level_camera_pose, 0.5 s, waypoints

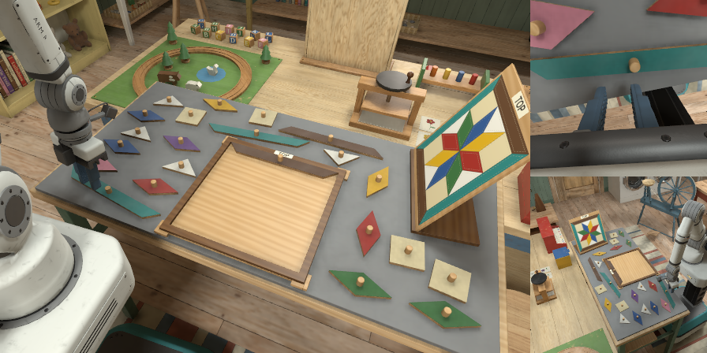R -395 614 571, -6 99 -11, 86 0 -52, 27. Camera 680, 0 72 69, 100 -1 0
R401654393494599489586500448027

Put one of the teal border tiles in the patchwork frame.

R408655394494599489585500448027
